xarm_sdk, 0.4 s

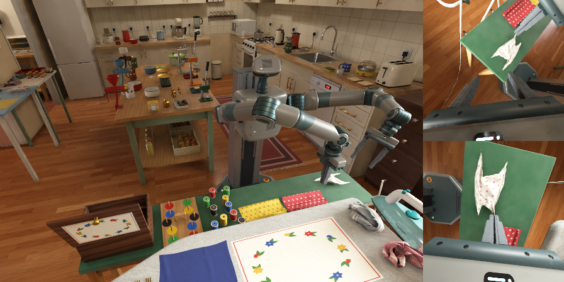R 569 101 842, 1 0 -100, 100 -1 1, 2. L 549 336 894, -1 -45 -89, -65 -68 35, 86. Base. Camera 1226 -654 1633, -81 23 -54, 29 96 -3
right.set_servo_cartesian([569.2, 100.5, 842.2, 179.6, -0.1, 89.3])
right.set_gripper_position(13)
left.set_servo_cartesian([548.7, 336.4, 893.6, 158.6, -16.3, -37.3])
left.set_gripper_position(568)
base.move(0.0, 0.0, 0.0)

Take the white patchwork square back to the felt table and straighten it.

right.set_servo_cartesian([569.1, 121.7, 865.5, 179.6, -0.1, 89.3])
right.set_gripper_position(0)
left.set_servo_cartesian([539.1, 352.4, 896.0, 143.1, -15.2, -20.7])
left.set_gripper_position(618)
base.move(-0.2, 0.0, 0.0)
